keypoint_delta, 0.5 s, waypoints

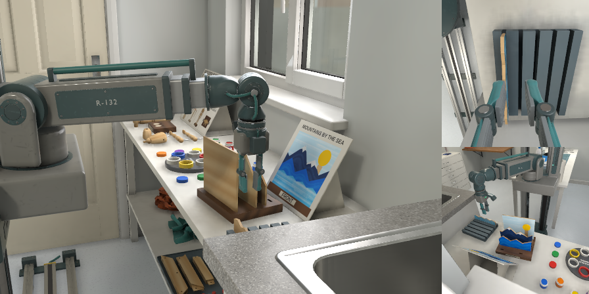R 71 394 1016, 0 100 1, 94 0 34, 22. Camera 562, 0 28 96, 100 0 0

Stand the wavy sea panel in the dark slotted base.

R498572441500500499500500497
